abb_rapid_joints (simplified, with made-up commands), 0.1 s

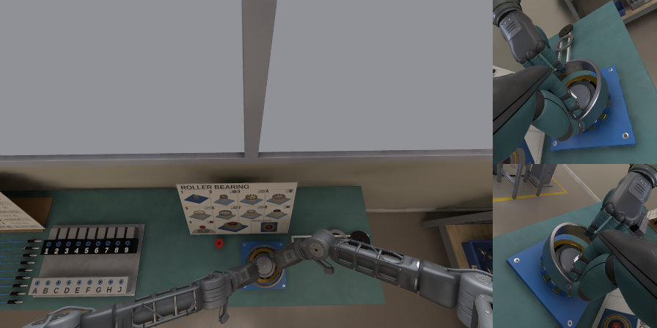R joints 17 49 -83 98 75 -35 -78, 178 -136 90, 0 0 -100, -36 93 1, 2, tips 15 38 125, 20 55 125, 3 55 126, -12 59 122. L joints -3 33 -77 101 -6 -32 15, 130 -6 93, 1 1 -100, -36 93 0, 2, tips 15 -36 124, 21 -53 126, 5 -54 125, -12 -58 121. Torso joints 722. Base. Head 0 69. Camera 216 0 1000, 36 0 -93, 0 -100 0
T_ROB_R: MoveAbsJ [17.3,48.9,-82.7,98.1,75.1,-35.0,-78.1], v10, fine, tool0;
T_ROB_R: g_MoveTo 1.7;
T_ROB_R: Set_thumb [14.9,38.0,124.7];
T_ROB_R: Set_index [20.4,54.8,125.2];
T_ROB_R: Set_middle [3.5,54.7,126.0];
T_ROB_R: Set_ring [-12.4,58.7,121.6];
T_ROB_L: MoveAbsJ [-2.8,33.4,-77.0,101.2,-5.7,-32.0,15.4], v10, fine, tool0;
T_ROB_L: g_MoveTo 2.1;
T_ROB_L: Set_thumb [15.4,-36.3,123.7];
T_ROB_L: Set_index [20.5,-53.1,125.5];
T_ROB_L: Set_middle [4.7,-53.8,125.3];
T_ROB_L: Set_ring [-11.9,-58.3,121.3];
Set_torso [722.3];
Set_base [0.0,0.0,0.0];
Set_head [0.1,68.8];

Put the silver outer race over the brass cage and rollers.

T_ROB_R: MoveAbsJ [17.0,48.6,-82.7,97.3,75.3,-34.6,-78.5], v40, fine, tool0;
T_ROB_R: g_MoveTo 0.0;
T_ROB_R: Set_thumb [17.0,61.2,115.5];
T_ROB_R: Set_index [20.1,43.0,120.5];
T_ROB_R: Set_middle [4.3,45.7,121.8];
T_ROB_R: Set_ring [-11.6,54.2,119.9];
T_ROB_L: MoveAbsJ [-2.8,33.1,-76.9,100.4,-5.9,-31.5,15.4], v40, fine, tool0;
T_ROB_L: g_MoveTo 0.0;
T_ROB_L: Set_thumb [17.2,-56.8,116.0];
T_ROB_L: Set_index [19.3,-38.5,119.5];
T_ROB_L: Set_middle [4.8,-47.8,122.4];
T_ROB_L: Set_ring [-11.7,-55.4,120.8];
